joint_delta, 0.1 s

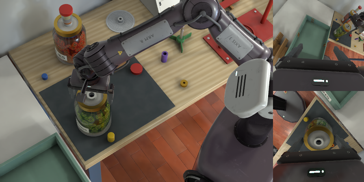R joints 127 -4 -133 80 -51 44 -122, 528 16 177, 0 -1 -100, 89 45 0, 109. L joints 92 142 -48 135 -76 47 -78, 262 418 353, 63 -27 -73, -13 -96 25, 110. Torso joints 750. Base. Camera 42 554 1433, 26 -44 -86, -82 -57 4

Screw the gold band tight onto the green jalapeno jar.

R495500504496492497384476 L501501497501501498500500 T501 B500500500
